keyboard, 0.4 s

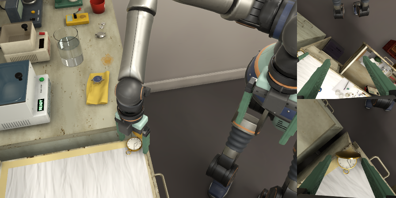R -51 739 459, 0 100 -1, 85 0 -53, 74. L 225 483 335, 0 100 0, 84 0 -55, 80. Camera 751, -1 76 65, 100 1 0

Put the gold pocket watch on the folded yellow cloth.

R> x43
